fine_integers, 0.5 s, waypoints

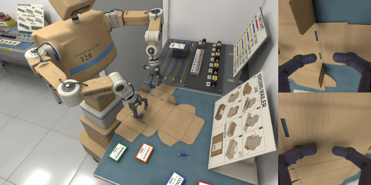R 484 -49 860, 25 32 -91, -8 95 30, 25, tips 0 -21 130, 0 21 130. L 455 129 905, 24 -24 -94, 6 97 -24, 27, tips 0 22 130, 0 -21 130. Base. Camera 895 -563 1643, -47 55 -69, 81 59 -8
48423,-4926,85999,-608,28363,4593,2548,0,-2141,13015,0,2067,13012,45485,12875,90524,478,28695,-3560,2688,0,2232,13026,0,-2115,13041,0,0,0

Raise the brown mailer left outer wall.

48432,-4909,85260,-647,28356,4928,3027,0,-2590,13244,0,2092,13023,48231,22420,86953,395,28736,-2881,2605,0,2210,13014,0,-2124,13033,1,-5,1
